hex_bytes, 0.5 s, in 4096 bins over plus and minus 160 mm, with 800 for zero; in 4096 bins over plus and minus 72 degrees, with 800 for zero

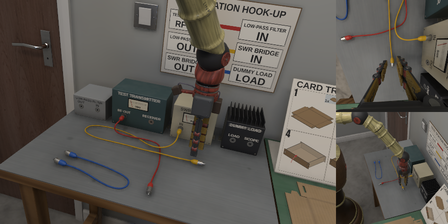R 132 430 618, 1 100 0, 28 0 96, 30. Camera 495, 5 46 88, 99 -11 0

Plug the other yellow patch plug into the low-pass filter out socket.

7F47F29DF7FB7E7803CEC
